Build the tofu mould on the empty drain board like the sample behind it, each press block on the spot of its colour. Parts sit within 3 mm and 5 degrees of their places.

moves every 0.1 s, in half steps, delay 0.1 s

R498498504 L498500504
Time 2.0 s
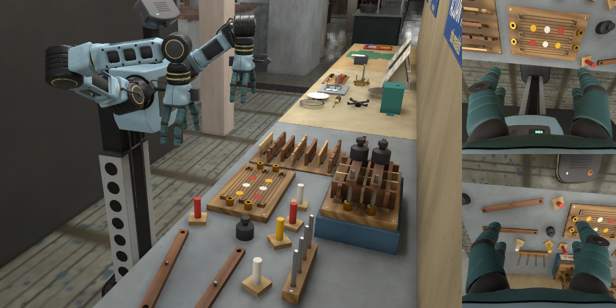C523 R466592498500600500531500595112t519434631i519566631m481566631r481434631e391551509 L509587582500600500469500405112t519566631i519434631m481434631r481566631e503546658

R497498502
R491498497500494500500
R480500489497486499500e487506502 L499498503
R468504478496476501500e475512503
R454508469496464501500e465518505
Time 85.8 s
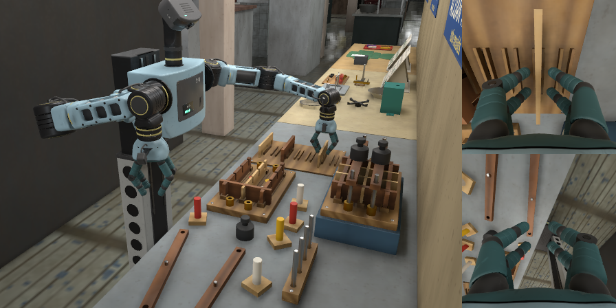C523 R450618473500600500400500505027t519478631i519522631m481522631r481478631e383584502 L596661638500600500592500461026t519521632i519479631m481479631r481521631e538598688

Lt500494500i500506500m500505500
Lt500494500i500506500m500505500r500494500
Lt500494500i500506500m500505500r500494500
Lt500494500i500506500m500505500r500494500
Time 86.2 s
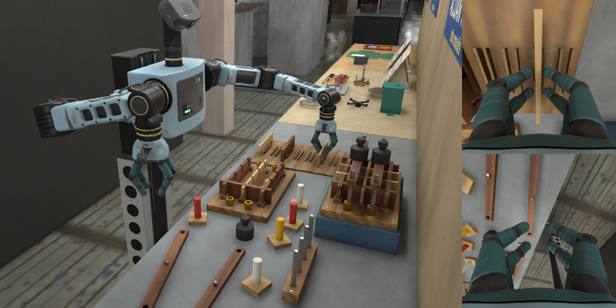C523 R450618473500600500400500505027t519478631i519522631m481522631r481478631e383584502 L596661638500600500592500461012t519514632i519486631m481484631r481515631e538598688

Lt500494500i500506500m500505500r500494500
Lt500499499i500501499m500505500r500494499
Lt500494497i500509496m500506497r500493497
Lt500485492i500523488m500520489r500480489
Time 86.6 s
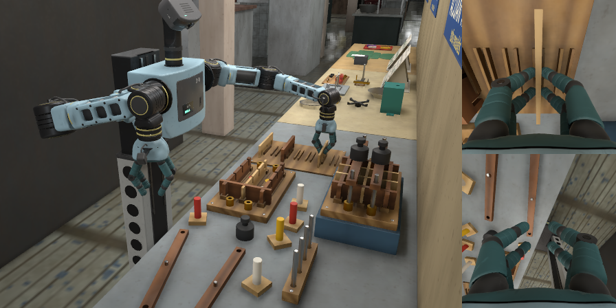C523 R450618473500600500400500505027t519478631i519522631m481522631r481478631e383584502 L596661638500600500592500461005t519510632i519488632m481488632r481510632e538598688

Lt500477487i500534478m500532479r500469479
Lt500475485i500537475m500534477r500466476
L496492502i500536475
L498480501
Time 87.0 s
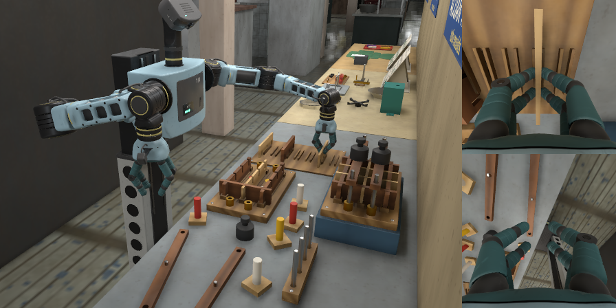C523 R450618473500600500400500505027t519478631i519522631m481522631r481478631e383584502 L596661638500600500592500461001t519508631i519490631m481490630r481508631e538598688

L495454498
L491424493500504500500
L476400480500512500500
L458390461500524500500
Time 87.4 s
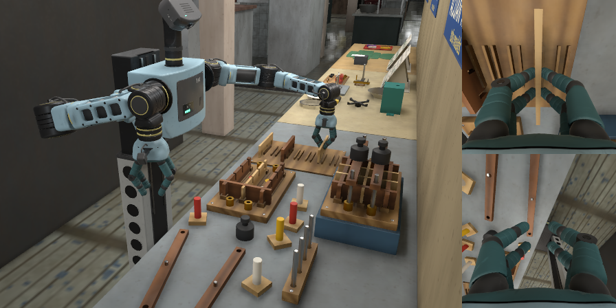C523 R450618473500600500400500505027t519478631i519522631m481522631r481478631e383584502 L595653638500600500592500460001t519508631i519490631m481490630r481508631e538596689

L437396442500536500500
R498500501 L422412429501544502500
L414432419501550502500
L410450414501552502500
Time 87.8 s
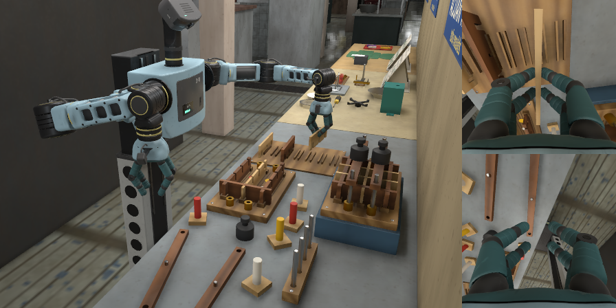C523 R450618473500600500400500505027t519478631i519522631m481522631r481478631e383584502 L586638629501600501583500444001t519508630i519490631m481490630r481508631e538591689

L407464413501552502500
L406474411499552503500
L405480414499554503500
L407486413499554503500e515492453
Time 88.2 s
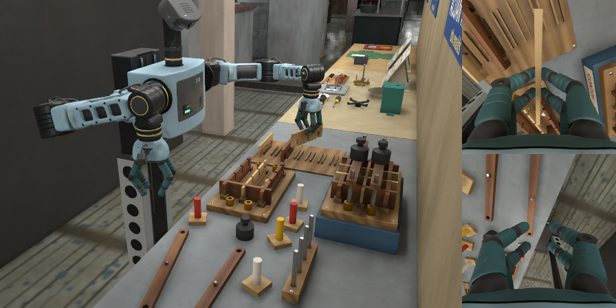C523 R450618472500600500400500505027t519478631i519522631m481522631r481478631e383584502 L571632615501600501564500423001t519508630i519490631m481490630r481508631e540589684

L407490413500554500500
L407494413500552500500t500477487m500533477
L407498413500552500500
L407498413499552503500
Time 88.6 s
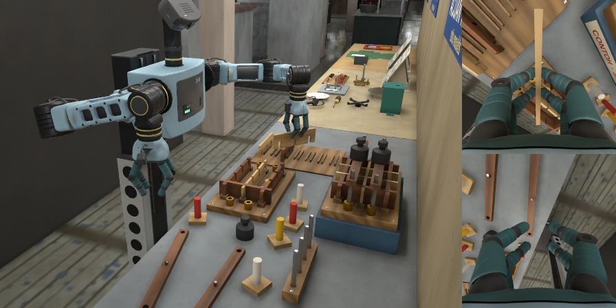C523 R450618472500600500400500505027t519478631i519522631m481522631r481478631e383584502 L559630602501600501542501409001t519508631i519490631m481490630r481508631e542588676

L408500415499552503500
L408498415499552503500
L408500415500552500500
L408498415500552500500
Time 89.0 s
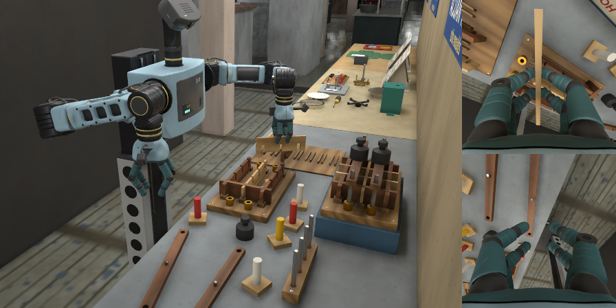C523 R450619472500600500400500505027t519478631i519522631m481522631r481478631e383584502 L543630587500600501511501401001t519508631i519490631m481490630r481508631e544588663

L408500415500552500500
L409500417498552501500
L412506420498550501500
L419514426498546501500
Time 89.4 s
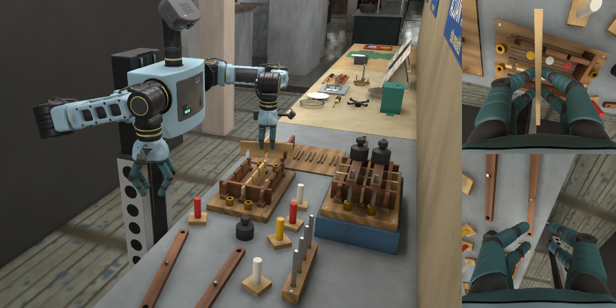C523 R450619472500600500400500505027t519478631i519522631m481522631r481478631e383584502 L528631573501600502482502402001t519508631i519490631m481490630r481508631e543588648

L433528439498536501500
L452544457498526501500
L470550476498516501500
L485544489
